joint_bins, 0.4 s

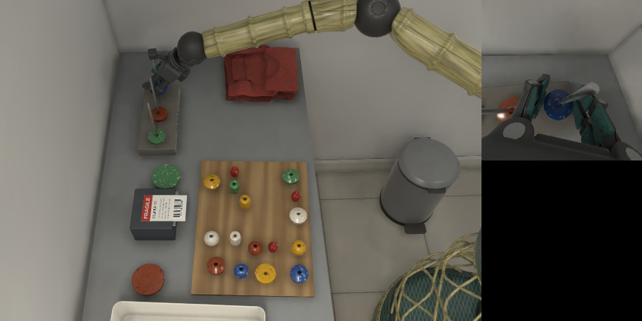R joints 106 27 47 51 -78 -41 37, 1134 -373 98, 60 -11 -79, -18 -98 0, 53. Torso joints 585. Base. Camera 688 596 1234, 10 -54 -84, -98 -18 -1

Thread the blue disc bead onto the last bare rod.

123 127 125 128 126 134 132 106 128 128 128 128
